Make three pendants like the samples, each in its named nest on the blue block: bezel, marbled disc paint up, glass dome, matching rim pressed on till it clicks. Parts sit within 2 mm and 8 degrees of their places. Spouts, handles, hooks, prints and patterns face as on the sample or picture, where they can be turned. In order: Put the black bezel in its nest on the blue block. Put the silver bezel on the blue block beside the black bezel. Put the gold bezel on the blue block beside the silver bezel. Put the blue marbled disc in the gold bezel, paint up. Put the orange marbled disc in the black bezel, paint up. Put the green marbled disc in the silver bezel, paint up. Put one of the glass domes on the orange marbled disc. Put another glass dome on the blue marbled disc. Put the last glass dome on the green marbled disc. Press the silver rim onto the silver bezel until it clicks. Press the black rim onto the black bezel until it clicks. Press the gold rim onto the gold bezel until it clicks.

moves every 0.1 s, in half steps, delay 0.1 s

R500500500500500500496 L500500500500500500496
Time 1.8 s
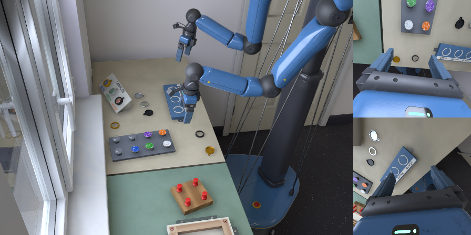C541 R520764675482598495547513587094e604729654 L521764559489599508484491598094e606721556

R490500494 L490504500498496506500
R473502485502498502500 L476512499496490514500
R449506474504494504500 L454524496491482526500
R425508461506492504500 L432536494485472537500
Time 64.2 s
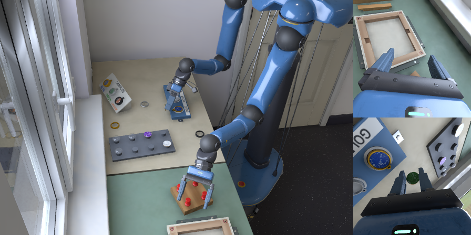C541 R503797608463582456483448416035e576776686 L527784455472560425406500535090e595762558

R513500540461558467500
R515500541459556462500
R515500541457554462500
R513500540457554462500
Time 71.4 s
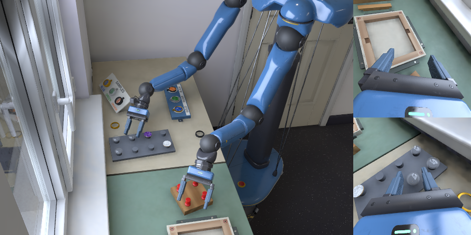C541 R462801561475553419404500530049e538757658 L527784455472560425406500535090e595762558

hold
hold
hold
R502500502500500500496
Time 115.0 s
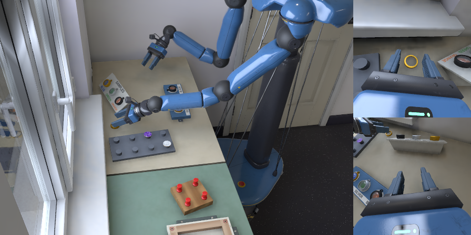C541 R472784679448560439424500564045e575776695 L439803588415553508509500600058e566753590

L492524502
L498520500
hold
hold
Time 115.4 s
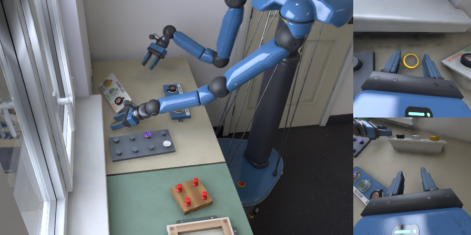C541 R472784679448560439424500564045e575776695 L437808589415553508509500600058e561748590

L502500500
L502500500500500500460
L500500500500500500460
L500500500500500500460
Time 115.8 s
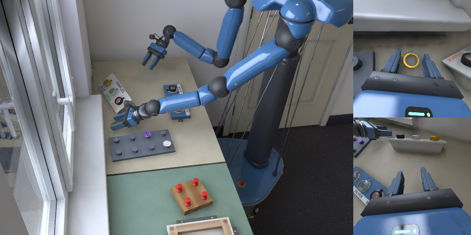C541 R472784679448560439424500564045e575776695 L437808589415553508509500600057e561748590

L500498500500500500460
L500498500500500500490
L500500500500500500490
L500500500500500500490
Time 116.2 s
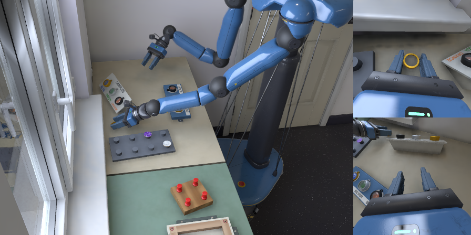C541 R472784679448560439424500564045e575776695 L437808589415553508509500600043e561748590

hold
hold
hold
hold
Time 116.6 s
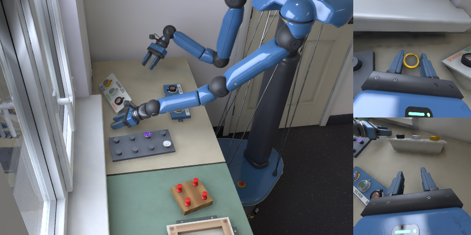C541 R472784679448560439424500564045e575776695 L437808589415553508509500600043e561748590

hold
L500480500
L500456500
L500428500
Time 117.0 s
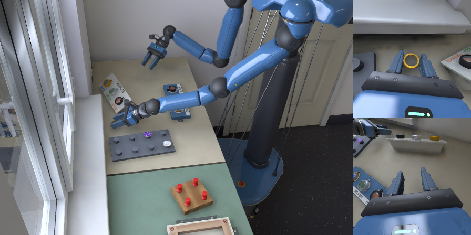C541 R472784679449560439424500564045e575776695 L437805589416553508509500600043e562749590

L502406500
L502396500
L508400502
L536424513500504500500
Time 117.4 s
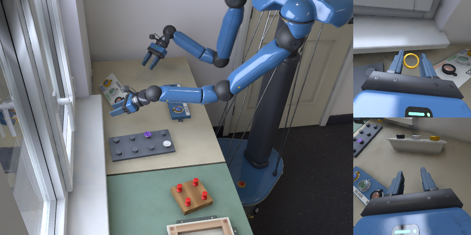C541 R472784679448560439424500564045e575776695 L437784589415553508509500600043e566753590

L565454526500508500500
L585490533502510500500
L593516537502512500500
L595528539500512500500
